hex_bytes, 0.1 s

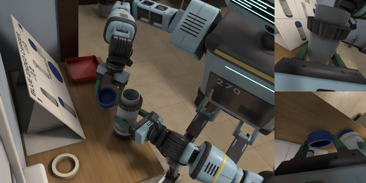R -5 721 697, -13 95 -28, 91 0 -42, 75. L 65 692 600, -73 17 66, 67 0 74, 71. Camera 782, 11 69 72, 99 -15 0

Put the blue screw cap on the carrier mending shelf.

8227E67F67FC969801686800800800800800800709
